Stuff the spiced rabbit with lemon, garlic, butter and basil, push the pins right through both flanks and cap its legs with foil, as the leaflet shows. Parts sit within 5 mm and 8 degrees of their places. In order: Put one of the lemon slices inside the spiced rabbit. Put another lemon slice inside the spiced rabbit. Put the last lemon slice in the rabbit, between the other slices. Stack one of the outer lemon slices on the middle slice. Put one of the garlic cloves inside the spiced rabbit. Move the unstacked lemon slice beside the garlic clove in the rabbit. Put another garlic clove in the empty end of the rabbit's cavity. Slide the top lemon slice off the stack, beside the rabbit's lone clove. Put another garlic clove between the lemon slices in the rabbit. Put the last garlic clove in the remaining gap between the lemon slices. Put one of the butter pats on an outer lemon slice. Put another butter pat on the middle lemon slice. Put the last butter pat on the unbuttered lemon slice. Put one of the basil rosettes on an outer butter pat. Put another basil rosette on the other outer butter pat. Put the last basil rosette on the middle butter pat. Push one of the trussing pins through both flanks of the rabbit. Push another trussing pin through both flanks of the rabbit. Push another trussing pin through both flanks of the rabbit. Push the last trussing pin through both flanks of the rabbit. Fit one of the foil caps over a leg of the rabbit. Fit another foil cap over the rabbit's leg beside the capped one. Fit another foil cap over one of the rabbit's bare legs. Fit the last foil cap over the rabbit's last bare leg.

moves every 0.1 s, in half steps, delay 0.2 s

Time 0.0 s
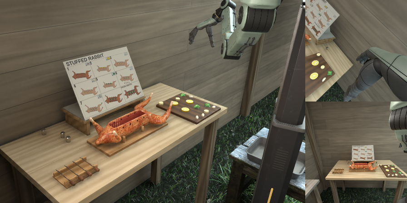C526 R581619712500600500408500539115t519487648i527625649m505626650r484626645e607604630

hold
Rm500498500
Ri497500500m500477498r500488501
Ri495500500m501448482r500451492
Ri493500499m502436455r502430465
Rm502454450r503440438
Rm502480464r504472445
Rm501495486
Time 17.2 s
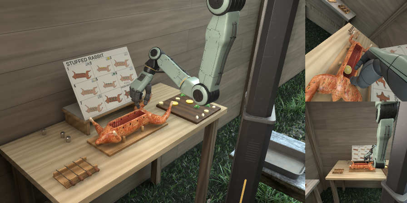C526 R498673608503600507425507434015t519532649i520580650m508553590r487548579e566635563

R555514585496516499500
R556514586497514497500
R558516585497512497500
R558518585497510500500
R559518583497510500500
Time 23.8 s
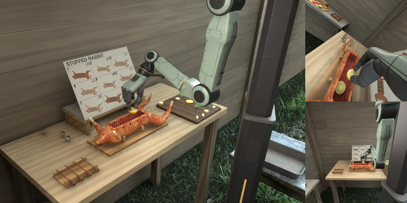C526 R480672586493600496427492432010t520535649i521574651m508553578r486551569e566635559

R460506446497488509500
R472504465497492506500
R487502485
hold
hold
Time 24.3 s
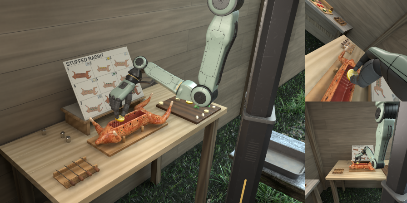C526 R469674572489599495434489425010t520535649i521574651m508553578r486551569e565635558

R500518500
R500536500
R500544500
R500544500
R500540500
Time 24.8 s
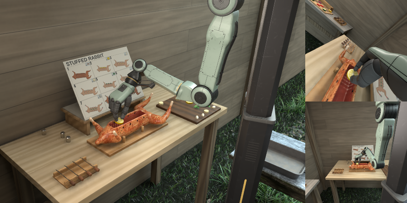C526 R469679571488599494435488425010t520535649i521574651m508553578r486551569e565635558

R500534500
R500526500
R500518500
R500510500t500505498i500495498m500500502r501499502
R500502500t500501499i500501499m500497505r501498507
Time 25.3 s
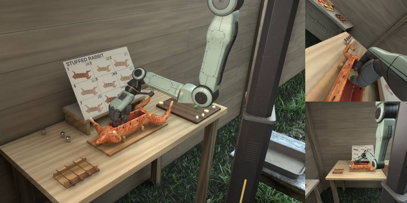C526 R469688571488599494434488425010t520535649i521574651m508553578r486551569e566635558

Rt500498500i500505500m500499506r501497508
Ri500505500m500500505r500498508
Ri499504500m500500503
Ri499501500m500500503
Rm500500503
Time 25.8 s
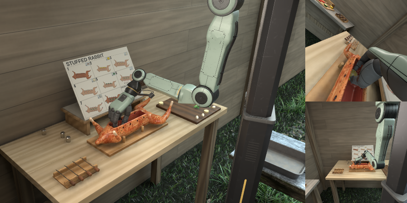C526 R469689571488599494434488425013t520534649i521579650m508552584r487548579e566635558

Rm500500503
Rm500500503
Rm500501502
R500496500m500501502
R500482500
R500464500
R500442500
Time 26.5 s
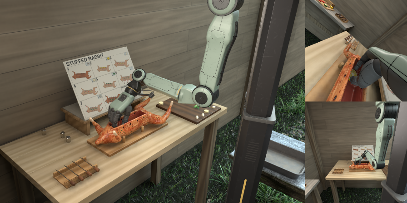C526 R469688571488599494434488425014t520533649i520579650m508552589r487548580e566635558

R506430505t500499500i500501500
R525444532500510497500
R546468562500518494500
R559486577498518493500
R565496583498516493500
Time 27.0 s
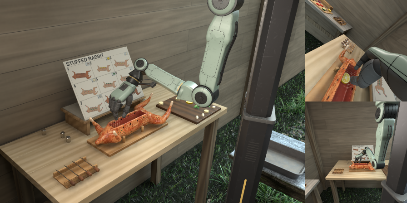C526 R472674576488599495431489429015t520532649i520580650m508553590r487548580e567636557

R566502584500516494500
R566504584501514496500
R566508584500514494500
R568510586500512494500
R568512586500512494500
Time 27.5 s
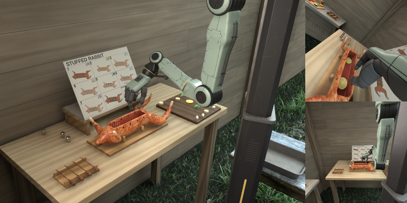C526 R490673599491600495421490440015t519532649i520580650m508553590r487548580e569636559

R566514584501512493500
R566514584501512493500
R568516583500510494500
R569516581500508494500
R570518580500508494500
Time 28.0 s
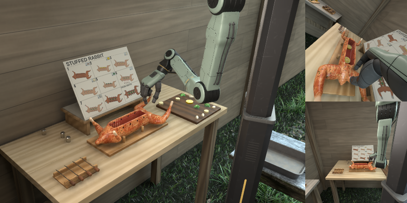C526 R509676622494600495414493450015t519532649i520580650m508553590r487548580e568635567

R570518580500508494500
R573516580501508496500
R575514578501508496500
R574514576500506494500
R574514576500506494500
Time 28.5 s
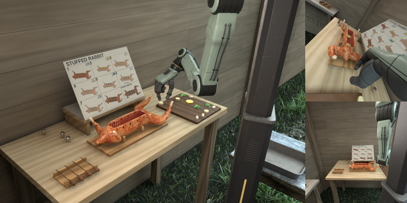C526 R528680644496600495410494457015t519532649i520580650m508553590r487548580e569632582

R577512575500506494500
R579510574500506494500
R579506571501508496500
R576506568501508496500
R571504562500506497500
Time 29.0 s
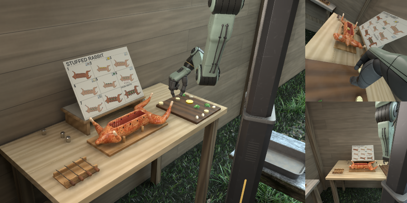C526 R549684665499600493407497462015t519532649i520580650m508553590r487548580e575624601

R558502549500506497500
R541500536501504496500
R519500518
R506498505
hold
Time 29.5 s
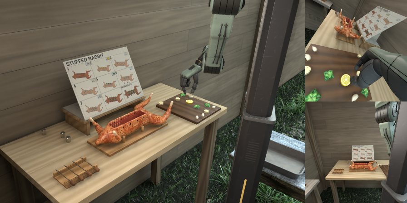C526 R565684678501600493406499467015t519532649i520580650m508553590r487548580e581616613

hold
R501524493
R505546489
R505552489
R501546493
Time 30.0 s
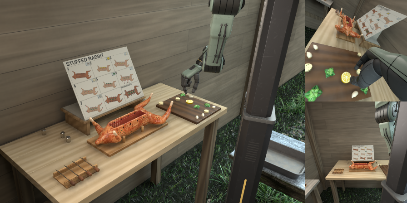C526 R566688677502600493406499467015t519532649i520580650m508553590r487548580e581617612

R500536497
R500524500
R500512500
hold
hold
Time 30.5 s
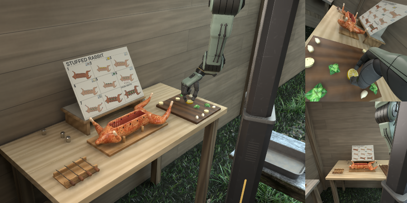C526 R566698677502600493405499467015t520533649i520580650m508553590r487548580e581615614

Rt499503500i500496500
Rt500505500i501494500
hold
Rt500505500i501493500
Rt500501500i501493500
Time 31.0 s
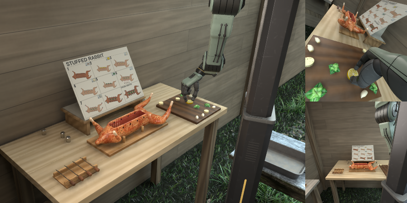C526 R566697676502600494405500467011t520535649i521577651m508553590r487548580e581616614

Ri501492499
Rt500503499i501495499
Rt500507498i501492497m500500499r500500499
Rt500510498i501490497m500499496r500500496
hold
Rm500500496r500500496
Rm500500496r500500497
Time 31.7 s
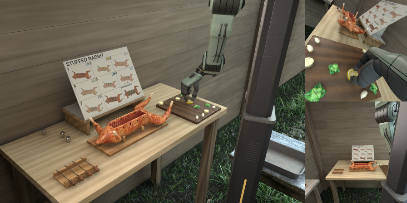C526 R566697676501600493406499467010t520534649i521575651m508552588r487548577e581616614

Rm500500496r500500497
Rm500500496r500500497
hold
Rm500500497r500501497
R501504499
